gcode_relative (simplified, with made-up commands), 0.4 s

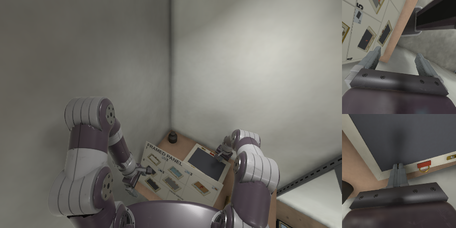R 481 -340 35, 1 0 -100, 69 72 1, 2. L 245 174 200, -9 -16 -98, -97 24 5, 94. Base. Camera 20 5 911, 73 2 -68, 3 -100 0

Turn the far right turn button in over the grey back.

T1 G91 G1 X0.2 Y-1.0 Z11.3 A0.0 B0.1 C7.9 S0.0
T2 G91 G1 X1.9 Y-1.1 Z-0.3
